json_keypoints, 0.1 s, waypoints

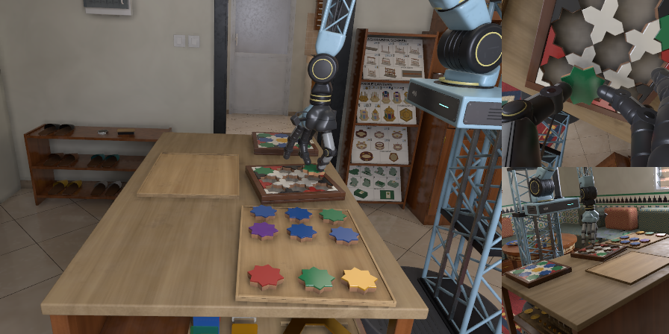R 492 70 88, 0 0 -100, 55 -84 0, 34, tips 0 -31 175, 30 96 176, 0 27 178, -30 96 176. Base. Camera 680 1173 466, 0 -94 -34, -100 -2 4
{"arm": {"points": [492.3, 70.2, 208.1, 477.2, 92.7, 88.1, 507.1, 47.2, 88.1], "thumb": [0.0, -30.8, 175.3], "index": [30.3, 95.7, 175.9], "middle": [0.0, 27.0, 177.6], "ring": [-30.3, 95.7, 175.7]}, "base": [0.0, 0.0, 0.000]}

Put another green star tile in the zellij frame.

{"arm": {"points": [493.9, -19.3, 198.1, 482.7, -3.3, 78.0, 504.7, -36.7, 78.2], "thumb": [0.0, -8.9, 167.3], "index": [30.3, 95.6, 175.9], "middle": [0.0, -6.1, 163.6], "ring": [-30.3, 95.3, 175.9]}, "base": [-0.3, 0.0, 0.000]}
